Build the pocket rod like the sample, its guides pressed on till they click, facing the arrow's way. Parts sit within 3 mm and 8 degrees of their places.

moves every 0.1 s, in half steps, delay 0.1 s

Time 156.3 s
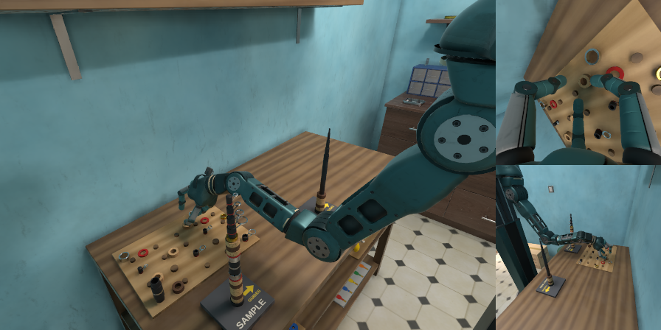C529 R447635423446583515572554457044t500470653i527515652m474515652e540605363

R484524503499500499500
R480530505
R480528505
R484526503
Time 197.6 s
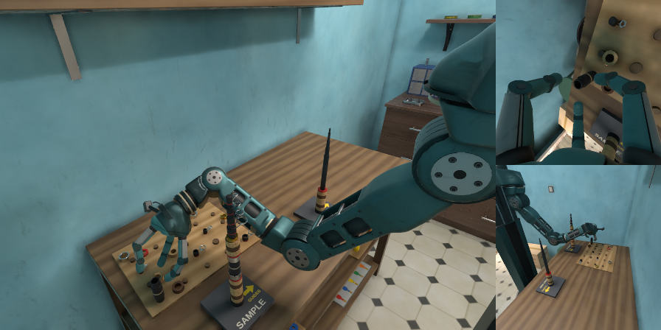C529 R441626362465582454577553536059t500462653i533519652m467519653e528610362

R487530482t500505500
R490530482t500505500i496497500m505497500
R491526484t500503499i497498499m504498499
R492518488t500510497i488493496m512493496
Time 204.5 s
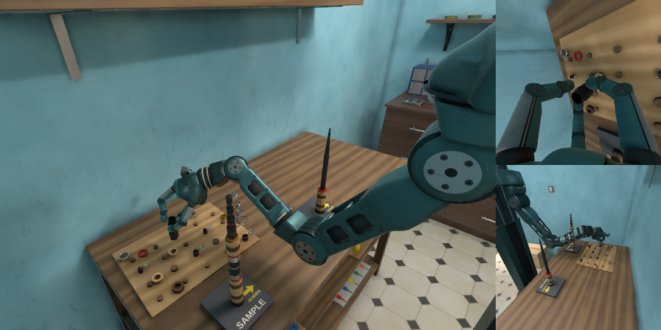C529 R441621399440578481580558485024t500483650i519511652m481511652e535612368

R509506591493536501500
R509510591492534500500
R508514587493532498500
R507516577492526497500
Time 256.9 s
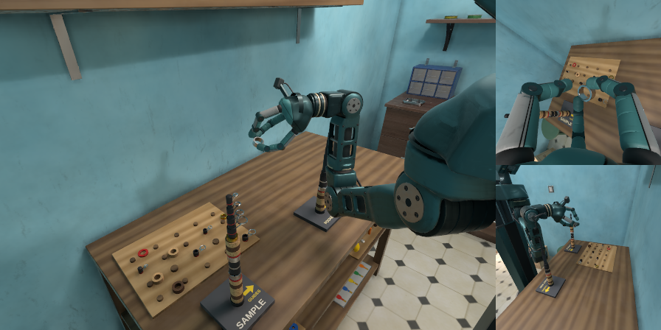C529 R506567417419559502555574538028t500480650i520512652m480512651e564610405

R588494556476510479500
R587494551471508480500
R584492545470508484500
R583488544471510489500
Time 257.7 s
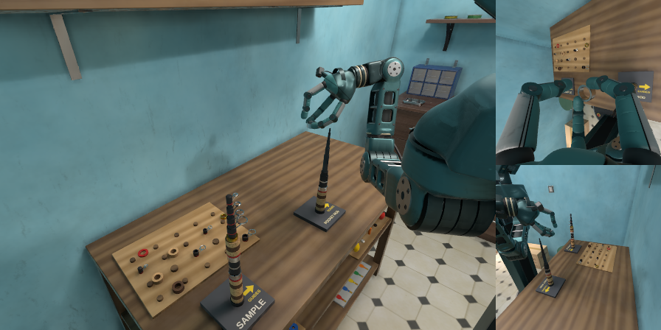C529 R545562437433573487573568501028t500480650i520512652m480512651e591589415

R535486512499508499500
R518492505500506500500
hold
hold
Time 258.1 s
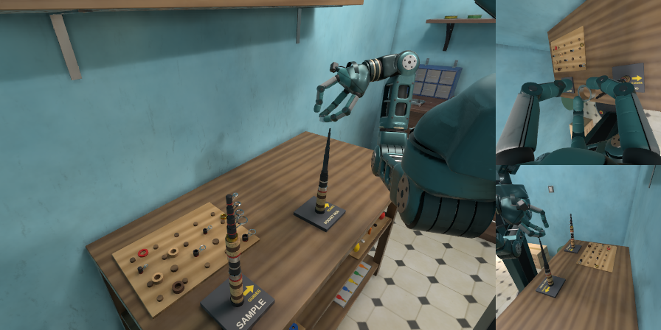C529 R551559440433573489574567496028t500480650i520512652m480512651e594587414

hold
hold
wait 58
R512506489
R522514483
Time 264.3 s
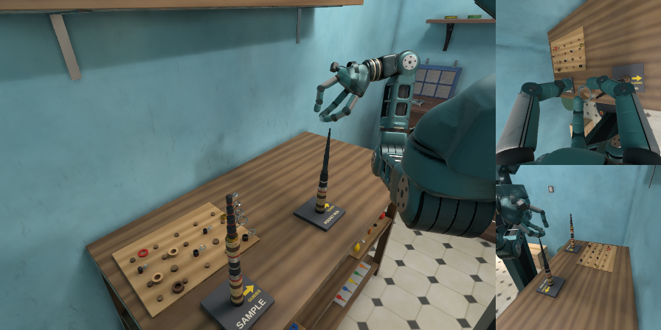C529 R551560439433573489574567496028t500480650i520512652m480512651e594587414

R521528484
R510544491
R503558497
R499568501499500499500
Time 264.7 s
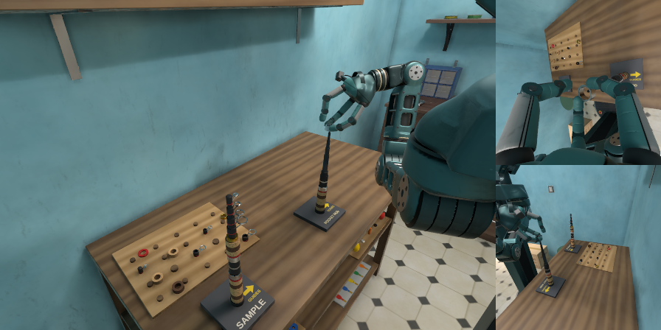C529 R555567437433573489574567496028t500480650i520512652m480512651e597593411

R499578501
R500582500
R500574500496498501500
R500564503492498500500
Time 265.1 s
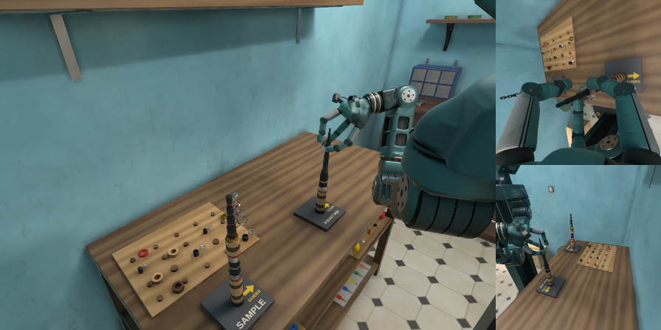C529 R555586437433573488574567495028t500480650i520512652m480512651e594607404

R500556506485498498500
R500550506479496497500
R500542506480496499500
R501534504486498499500
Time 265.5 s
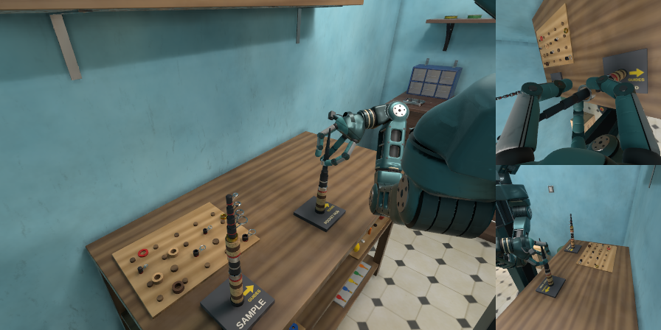C529 R555596437434572478575566489028t500480650i520512652m480512651e592611402

R500524503
R500516500
R499510499
R500504497
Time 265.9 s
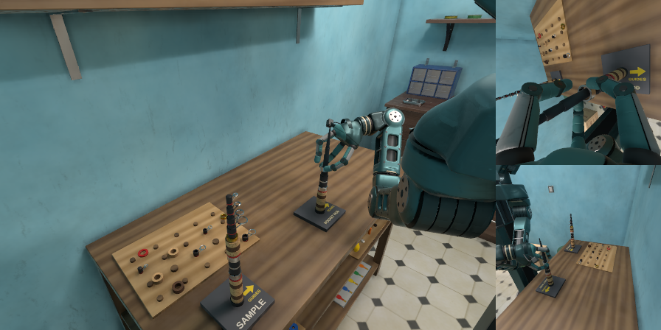C529 R555601438434570474575565486028t500480650i520512652m480512651e591612401

R500502497
R500500497
R500502494506502500500m506497498
R500502494511504501500
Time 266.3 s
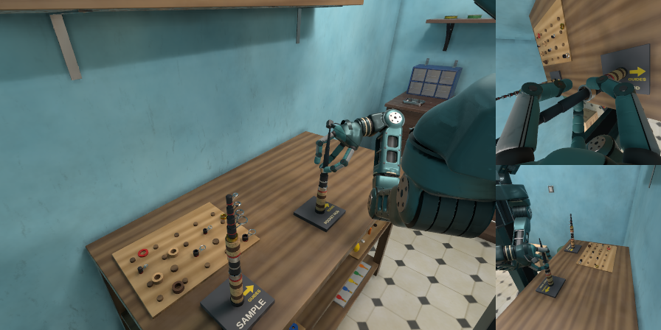C529 R555601438434571475575565487028t500480650i520512652m480512651e591613400

R500504494513504502500
R500508497510502502500
R500510497507502502500
R501512499
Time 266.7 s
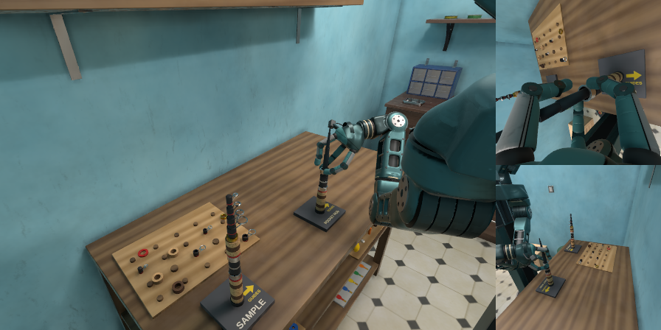C529 R555603437433572483574567491028t500480650i520512652m480512652e592616398

R500510500
R500508500
hold
hold
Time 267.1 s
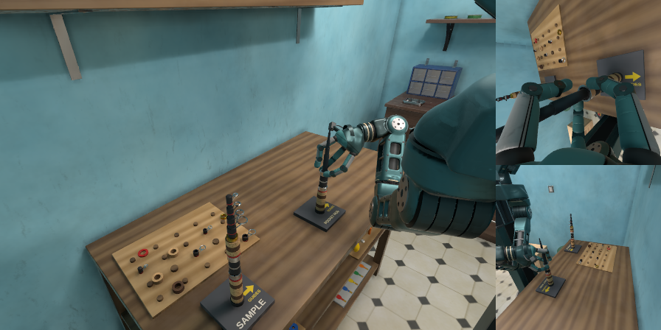C529 R555604437432572484573567491028t500480650i520512651m480512652e592617397

hold
hold
R499502499
hold
hold
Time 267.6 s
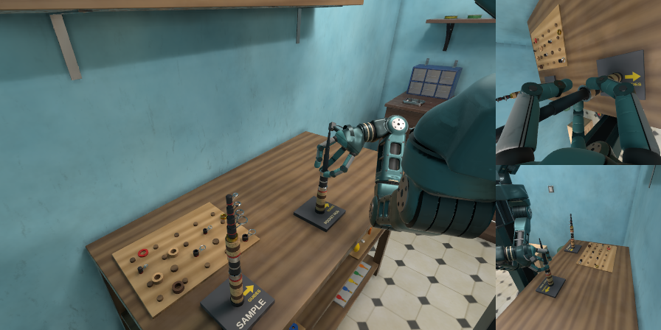C529 R555604437432572484573567491028t500480650i520511651m479512652e592617397

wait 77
R500500500
Rt500497501i498499499m503498499
Rt500493502i502501501m498501500
R500498500t500491502i505503501m495503501
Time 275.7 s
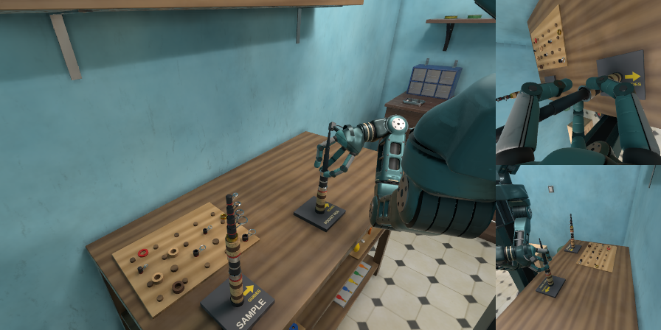C529 R555604437432572484573567491029t500479651i520512651m479512652e592617397

R503490503i506503501
R508478509
R519468518i502501500
R527460524
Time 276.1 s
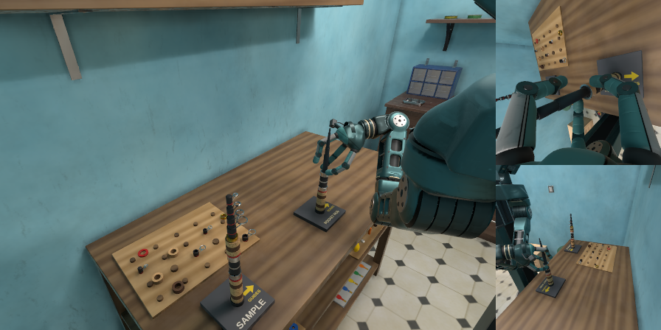C529 R557600439432572483574567491042t500471652i526515652m475515653e593614400

R531454529
R531452531
R526446535500502500500
R522438537501506499500
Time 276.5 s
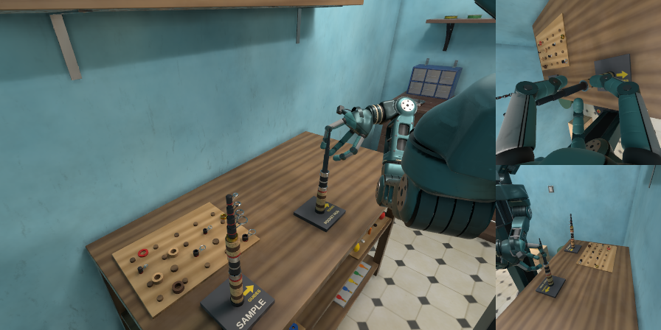C529 R564590446432572483573567490042t500471652i526515652m475515653e598602406

R510428534510506496500
R494420529519506494500
R478422520529504493500
R467430511534504490500
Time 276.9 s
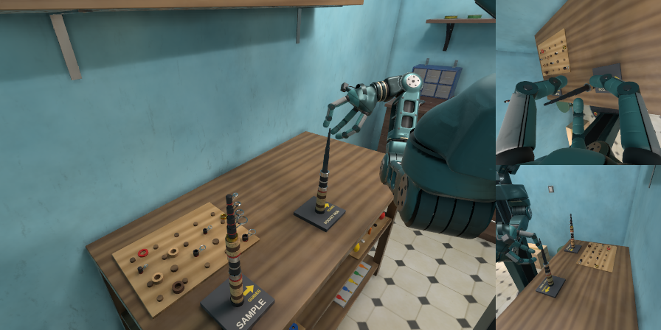C529 R563573453434575496576565496042t500471652i526515652m475515653e599589412

R460440504536502492500
R453446499536502495500
R448452493537500496500
R441456488537500496500
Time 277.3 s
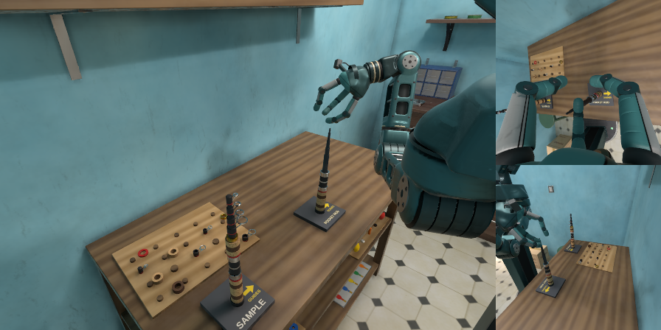C529 R553561453439577518579560512042t500471652i526515652m475515653e594585415

R431460484536498498500
R423466478535494500500
R415474471535492503500
R407482465532490506500
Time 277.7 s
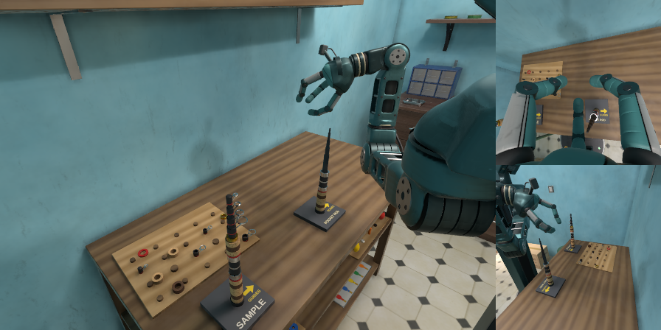C529 R540554450439571534579555528042t500471652i526515652m475515653e587585417

R404492460526490508500
R403502458521488511500
R405512457515486514500
R406522455509486513500
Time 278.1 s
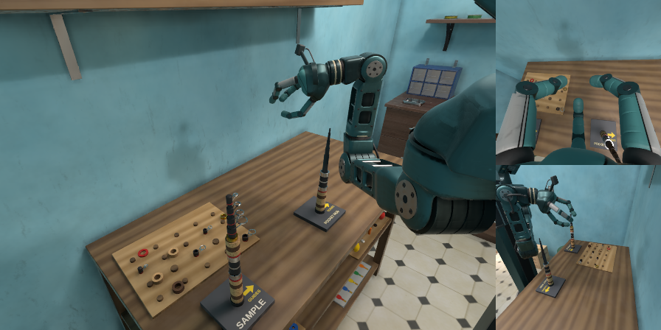C529 R518553442431560541572553544042t500471652i526515652m475515653e573591416

R410530454502488511500
R412538456498488510500
R414544459495488510500
R417548459491488508500
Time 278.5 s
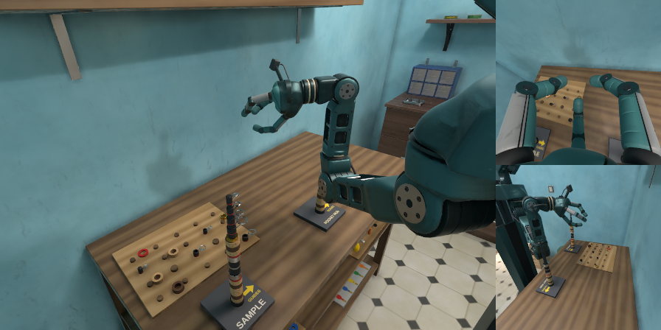C529 R498560432423553536564558552042t500471652i526515652m475515653e558602409

R419554460487488506500
R420558462486490505500
R423562462484492501500
R424562463483492499500
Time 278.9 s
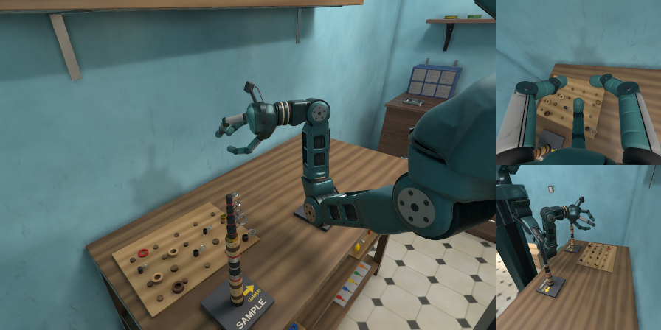C529 R481572423419553524557565550042t500471652i526515652m475515653e548614398

R425564465482492498500
R427568466483494496500
R428570468486496494500
R429570469486496491500
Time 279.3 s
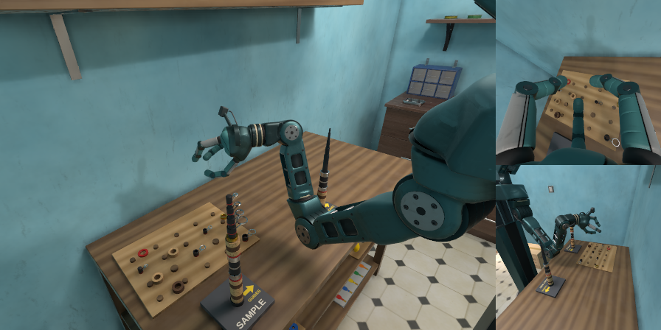C529 R464586415419557513557570544042t500471652i526515652m475515653e540621387

R429572469486496491500
R429572469488498489500
R431574471489498488500
R431574471489498485500
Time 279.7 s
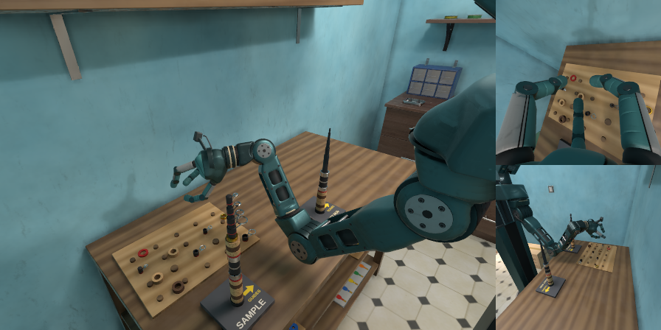C529 R449602408424565505561569539042t500471652i526515652m475515653e535624379

R432574472491498484500
R432574472490496482500
R433572474490496480500
R436568477487494477500
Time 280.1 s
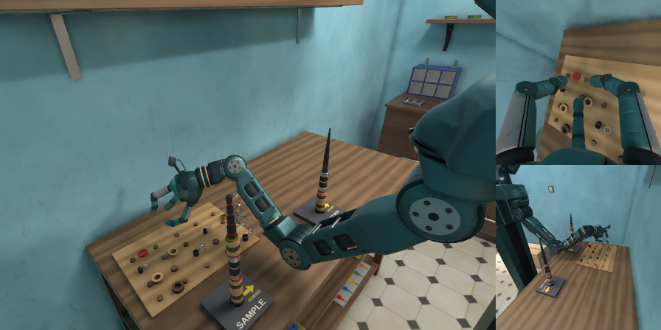C529 R434619402433574498569563535042t500471652i526515652m475515653e529623374

R443558479487494477500
R451548482486494478500
R463538485486496478500
R472526490488496481500
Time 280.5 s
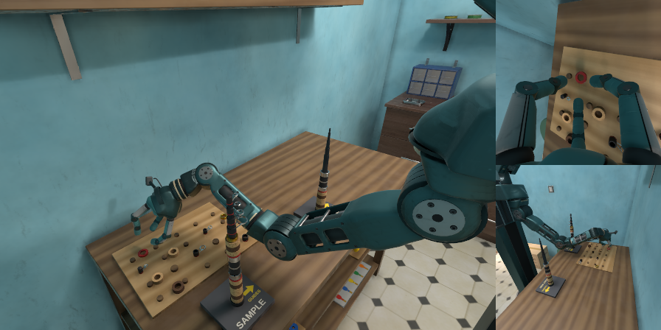C529 R422632397447584487578554533042t500471652i526515652m475515653e519615374

R486514494493498490500
R496504498497500497500
hold
hold
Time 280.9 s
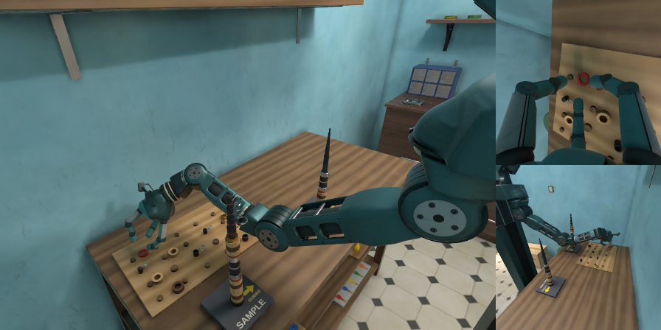C529 R420635396454587482581550531042t500471652i526515652m475515653e514609376

hold
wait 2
R493512495t500502499i498499499m503498499
R486524494t500508498i490494497m511494496
R482530492t500503499i497498499m504498498
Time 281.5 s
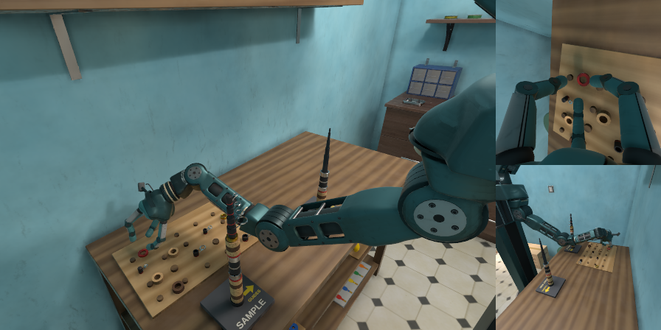C529 R419636396454587482581550531041t500471652i525515652m475515653e514609375

R481530493t500508497i490494496m511494495
R485524495t500496501i504502502m495503502
R490518495t500496502
R494510497
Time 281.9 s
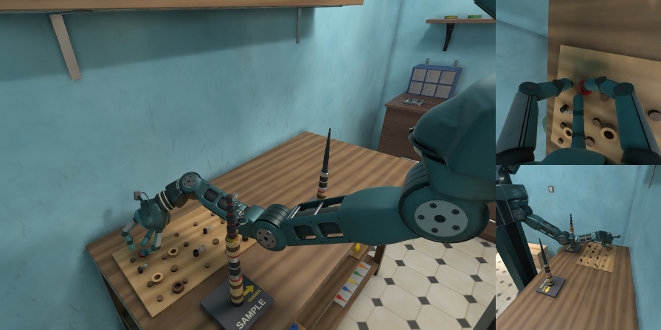C529 R416642394454587482581550531024t500478650i518510650m484510649e512608375

hold
hold
hold
R501502501t500505500i496497500m504498500
R501504501
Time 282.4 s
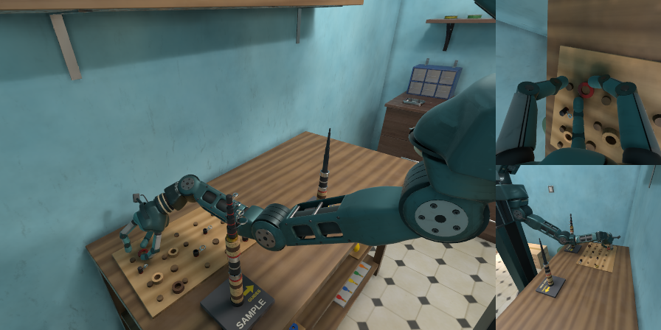C529 R415643394454587482581550531038t500473653i524514653m476514652e512607374

Rt500506500i495497500m504498500
Rt500505500i495497500m504498500
R500498500t500504500m504498500
R499494499t500502499i497498499m502499499
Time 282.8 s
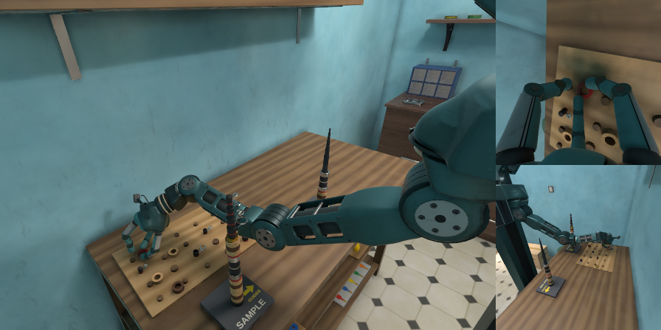C529 R415644394453587482581550531026t500480653i518511653m480511653e512607374

R499490499t500503499i495497498m504498498
R500484500t500501500i499499500m503499500
R501480501
R500480500m504498500
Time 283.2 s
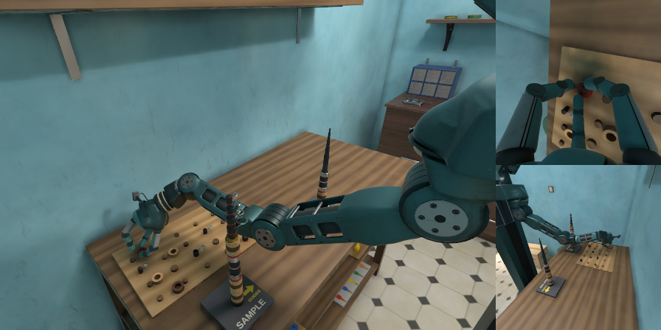C529 R415641394454587482581550531022t500482652i517510653m482511653e512607374

R500480500t500499500i498499499
R500480500i497498499m504498499
R500486500i497498498
hold
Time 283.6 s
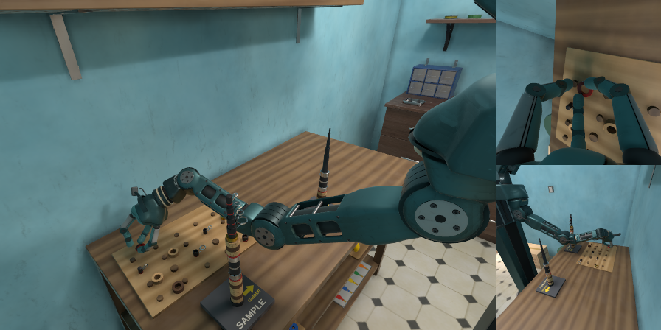C529 R415637394453587482581550531023t500481652i518510653m483510653e511606375

Ri496498498m504498498
hold
R501498501i495497498m505497498
R508488512501502501500
R517478528500504503500m505497497
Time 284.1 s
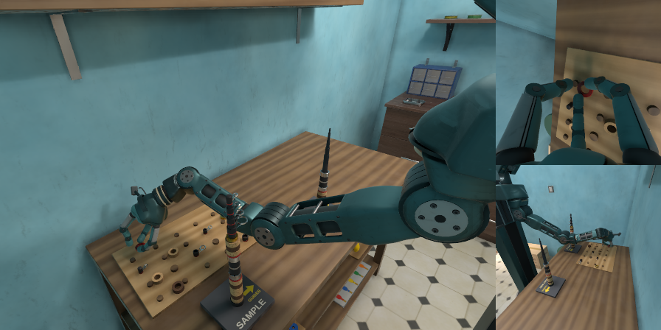C529 R415637394454587482581550531023t500481652i518510653m483510653e511606375

R527476545501508504500i494497498
R534480558504514504500m506497497
R542494570504516504500i493496497
R545506577504518504500
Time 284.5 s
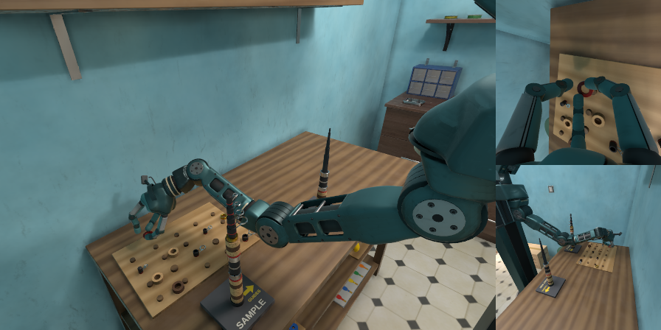C529 R420632403450586487581552527023t500481652i518510653m483510653e515609378

R543512574504518504500m506496497
R536514564504514504500i492496496
R527510548503508503500m507496497
R519506534501504501500i492495496
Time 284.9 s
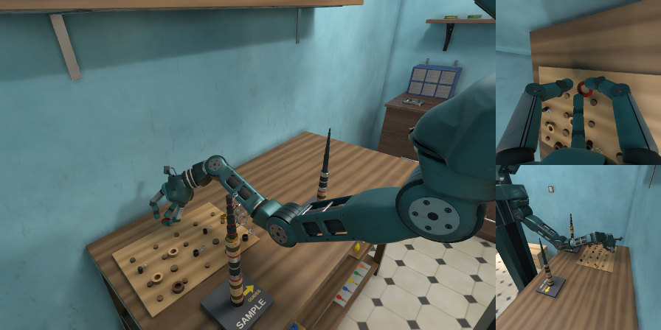C529 R429634419446584495582554518023t500481652i518510653m483510653e522612382

R510502520
Ri491495496m508495496
hold
hold
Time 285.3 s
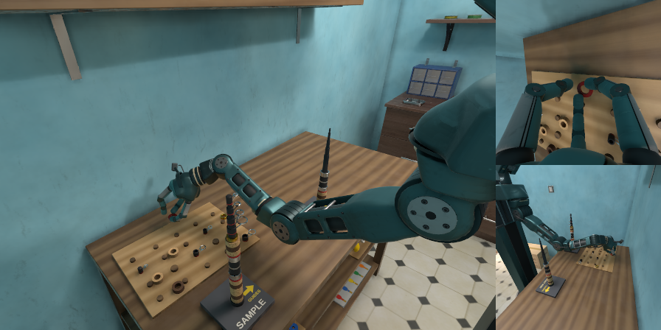C529 R432635424445584497582554517023t500481652i518510653m482510653e524612384

Ri490494495m509495496
R500498500
R500492500e501496499
R500478500m510494495e501482499
R501464499i489494495e501468499
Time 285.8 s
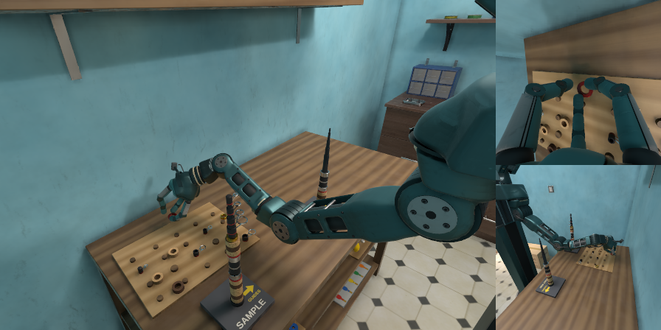C529 R432632424445584497582554517023t500481652i518510653m482510653e523611384

R501454499500502500500e500460500
R500450500m511494495e500456500
R500454500i488493494e500456500
R500456500e500456500
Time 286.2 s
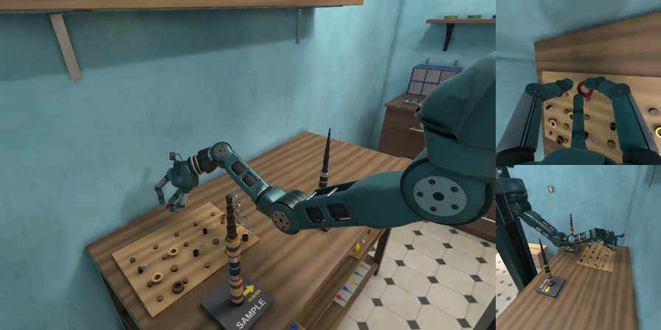C529 R432622424445584497582554516023t500481652i518510653m482510653e523601384

R500456500m512493494e500456500
R500456500e500456500
R500456500e500456500
R500458500i487493493e500458500
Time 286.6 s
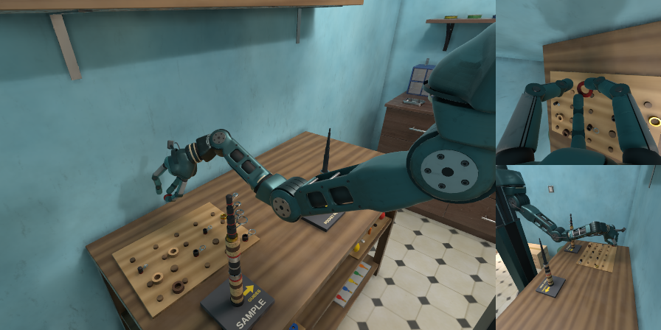C529 R432613424445584497582554516023t500481652i517510653m482510653e523594384

R500458500m513493493e500458500
R500462500e500458500
R500470500i487492493m514492493e501460499
R500484500e501476499
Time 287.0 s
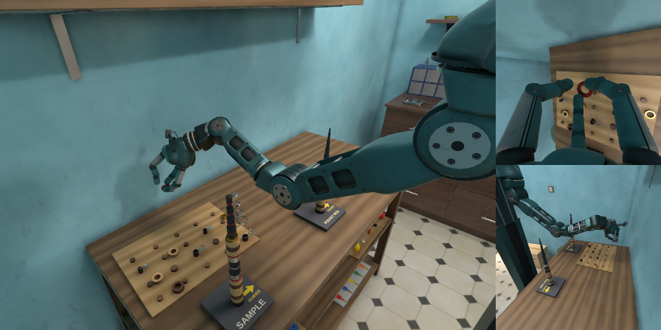C529 R432605424445584497582554516023t500481652i517510653m482510653e523585384

Ri486492493
Rm514492492
Rm515491492
R500498500i485492492
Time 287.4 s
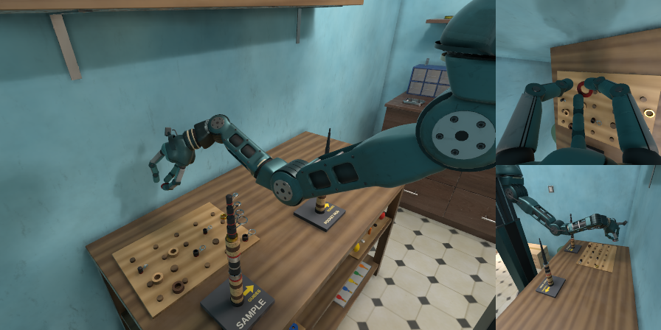C529 R432604424445584497582554516023t500481652i517510653m482510653e524582383

hold
R508490500i485491492
R523476501m516491491
R542468505i484491492
R561466507500502500500
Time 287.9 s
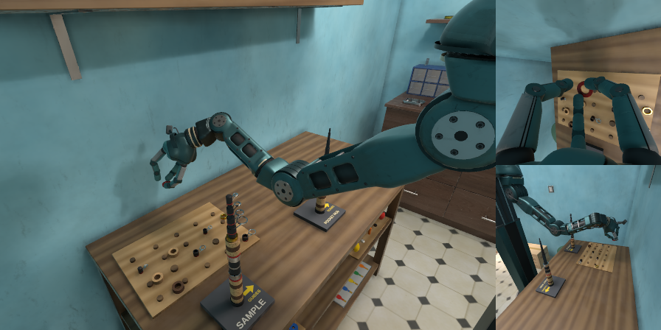C529 R435600424445584498582554517023t500481652i517510653m482510653e526583384

R579468507499504499500i484491491m517490490
R592468509499508499500i483490491
R601472511497510497500
R606474510497510497500
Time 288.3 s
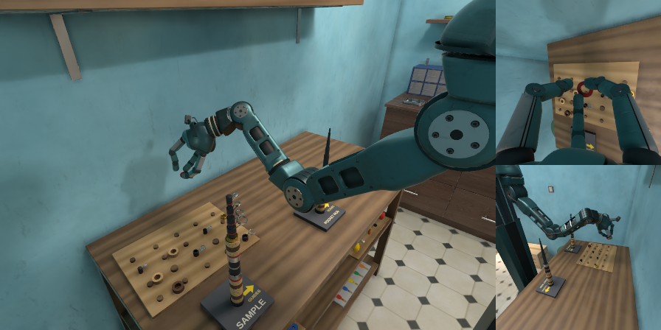C529 R453593426445584500583554513023t500481652i518510653m483510653e535590384

R607472511497510497500i482490490
R606472513497510497500m518490490
R604472511497510497500
R606470510497510497500
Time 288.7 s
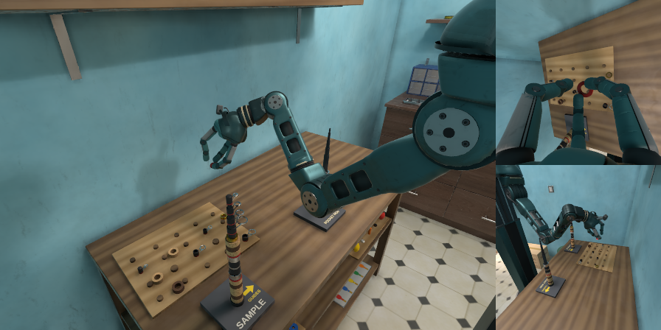C529 R476587428447585503585553505023t500481652i518510653m483510653e546594386

R603468510497510497500i481489489
R603468512497510497500m519489489
R604466511497508497500
R604462511496508498500
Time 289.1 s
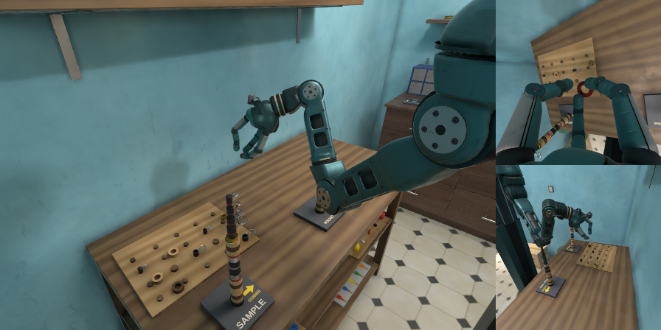C529 R496582430448585506585552498023t500481652i518510653m483510653e554594389

R603462512496510498500i480489488
R603462512497510497500
R601458511497510497500i480488488m520489489
R599458511497510497500
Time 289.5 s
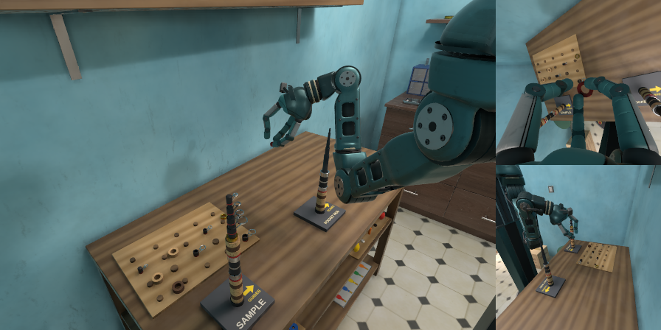C529 R518574433450586508586551491023t500481652i518510653m483510653e566591395

R596458511497510497500i479488487m520488488
R594460509497510497500
R586464509
R572472508499504499500
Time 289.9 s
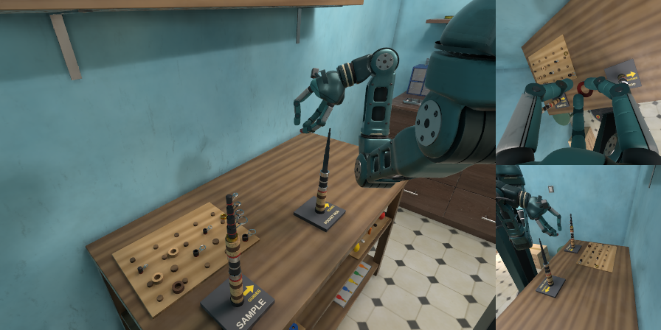C529 R540565435452587510585549484023t500481652i518510653m483510653e580584401

R556482506i478487486m521488487
R542490505
R530500503m522487487
R518512502500502500500
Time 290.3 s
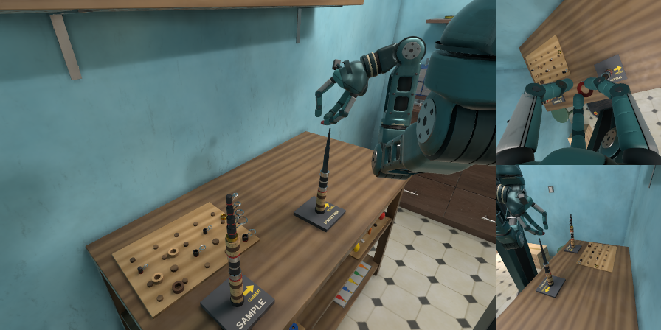C529 R553560436452587510585549482023t500481652i518510653m483510653e589580403

R510528502i477487485
R503542500
R500554500m523487486
R500560500
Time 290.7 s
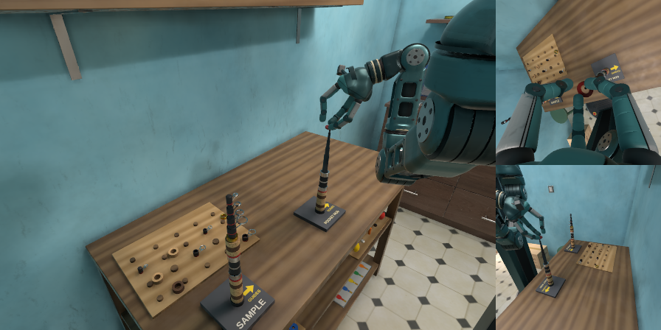C529 R556566437452587511585549481023t500481652i517510653m482510653e590584400

R500554500i477487485
R500542500
R500526500i476486484m524486485
hold
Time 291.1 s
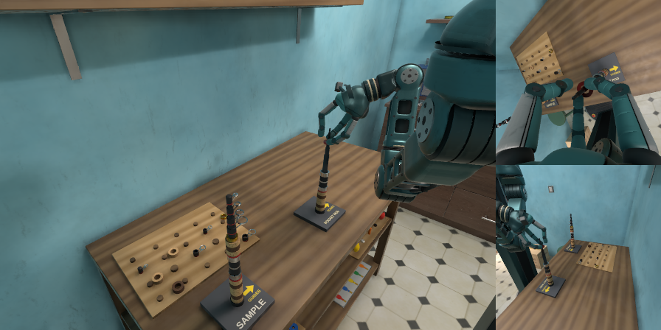C529 R556578437452587511585549481023t500481652i517510653m482510653e588592392

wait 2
Rm525486484
Ri475486483
hold
Rm526485483
Ri475485483
